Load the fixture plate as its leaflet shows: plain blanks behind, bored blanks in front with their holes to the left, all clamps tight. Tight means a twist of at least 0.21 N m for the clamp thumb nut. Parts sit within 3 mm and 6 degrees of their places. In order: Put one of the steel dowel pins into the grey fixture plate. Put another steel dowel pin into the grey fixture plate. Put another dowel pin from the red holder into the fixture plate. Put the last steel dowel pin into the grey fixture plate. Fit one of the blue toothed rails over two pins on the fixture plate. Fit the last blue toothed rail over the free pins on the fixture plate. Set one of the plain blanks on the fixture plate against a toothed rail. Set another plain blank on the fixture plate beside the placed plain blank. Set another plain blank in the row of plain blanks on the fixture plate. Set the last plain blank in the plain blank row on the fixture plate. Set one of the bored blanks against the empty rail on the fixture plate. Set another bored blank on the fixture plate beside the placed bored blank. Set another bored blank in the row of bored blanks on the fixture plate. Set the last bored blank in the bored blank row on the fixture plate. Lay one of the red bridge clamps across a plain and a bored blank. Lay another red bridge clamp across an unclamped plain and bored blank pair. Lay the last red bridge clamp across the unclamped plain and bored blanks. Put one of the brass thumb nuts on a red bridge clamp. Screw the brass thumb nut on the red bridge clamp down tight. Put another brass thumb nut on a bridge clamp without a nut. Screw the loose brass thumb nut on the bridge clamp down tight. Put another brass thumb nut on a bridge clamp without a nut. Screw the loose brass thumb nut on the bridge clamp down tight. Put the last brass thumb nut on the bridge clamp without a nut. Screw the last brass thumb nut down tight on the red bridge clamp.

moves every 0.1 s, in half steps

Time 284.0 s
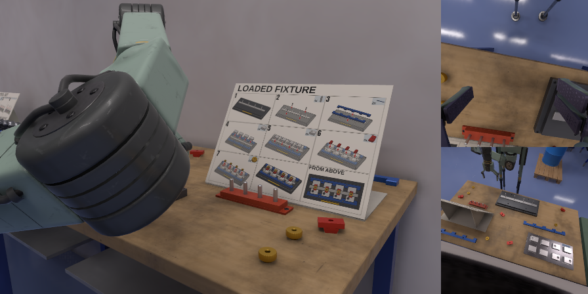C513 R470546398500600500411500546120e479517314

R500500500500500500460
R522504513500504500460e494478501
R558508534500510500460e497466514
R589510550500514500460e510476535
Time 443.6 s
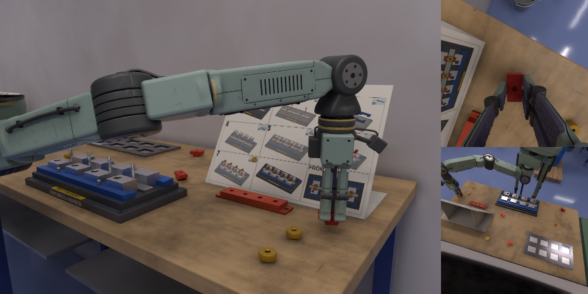C513 R552565403500600500479500402023e465515383

R500464500
hold
hold
hold
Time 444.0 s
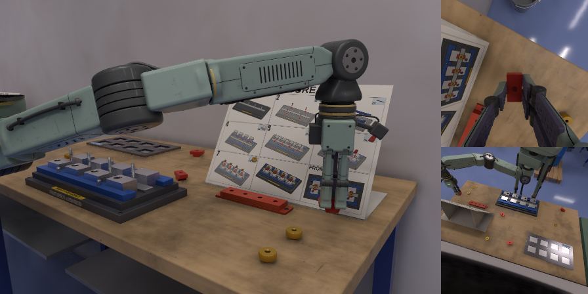C513 R552561404500600500479500402023e465514385

R464492514500490500500
R427486530500478500500
R398478540500470500500
R389478544501466502500
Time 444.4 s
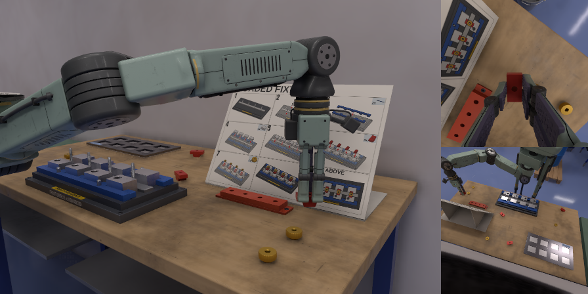C513 R539558409501600499492499400023e457509373

R384478547501464502500
R384478549501464502500
R382478548501464502500e461506454
R384478547501464504500e468514460
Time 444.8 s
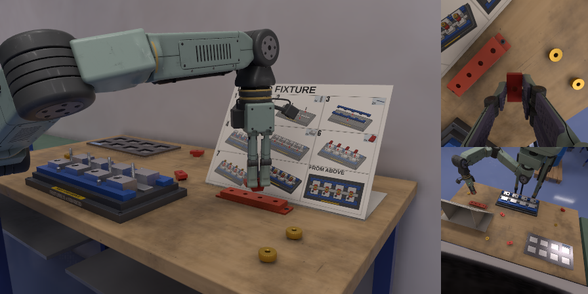C513 R518555418502600499515499401023e445505362

R382478546501462504500e468502470
R382476548500462502500e468490478
R380476548500464502500
R380478548501464502500
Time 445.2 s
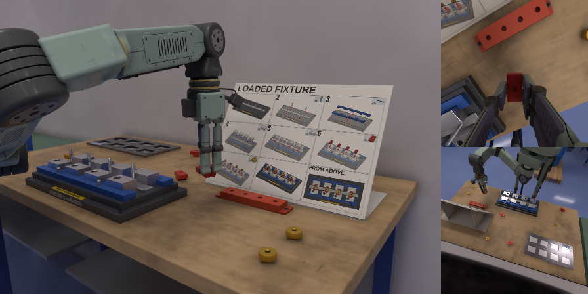C513 R490549429502600499544499410023e438504357

R384478549501464504500
R386478547499464504500
R382478548500462502500e507502504
R384478547501464502500e526518510
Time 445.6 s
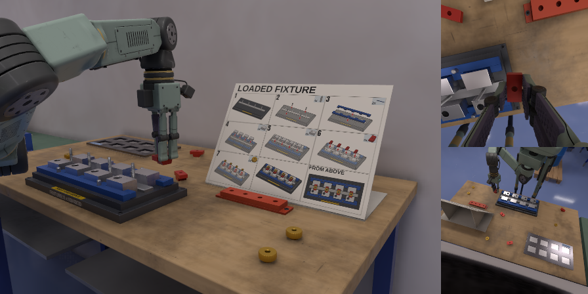C513 R466545439501600499566499425023e436502356

R400482540501470502500e529512517
R422488533499476504500
R457502519499486504500
R482514508501494502500
